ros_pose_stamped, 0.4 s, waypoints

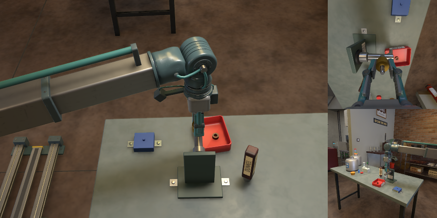R 679 585 149, 0 0 -100, -53 85 0, 31. Base. Camera 973 -19 919, -38 58 -72, 87 49 -7
pose: {position: {x: 0.6792, y: 0.5852, z: 0.1493}, orientation: {x: -0.275, y: 0.961, z: 0.002, w: 0.000}}
gripper: {position: 0.0308}
base: {forward: 0.0000, left: 0.0000, turn_left: 0.000}

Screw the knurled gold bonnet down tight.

pose: {position: {x: 0.6792, y: 0.5852, z: 0.1493}, orientation: {x: 0.220, y: 0.976, z: 0.001, w: 0.001}}
gripper: {position: 0.0000}
base: {forward: 0.0001, left: -0.0002, turn_left: 0.000}
